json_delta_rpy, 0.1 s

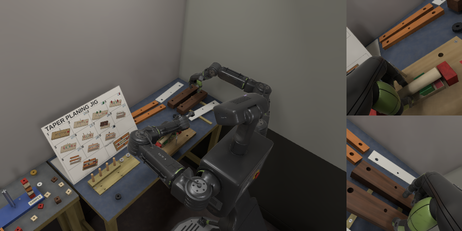R 560 -479 136, 1 0 -100, 100 -1 1, 27, tips 15 18 124, 15 76 125, 7 43 74, -10 40 66, -21 39 60. L 456 -119 59, 0 -8 -100, -100 0 0, 7, tips 15 -30 123, 16 -60 125, 7 -45 63, -10 -43 56, -22 -42 51. Base. Camera -189 710 1204, 44 -58 -68, -75 -65 7

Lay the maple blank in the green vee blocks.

{"left": {"position": {"x": 0.1, "y": 0.4, "z": 1.5}, "grip": 0.00}}
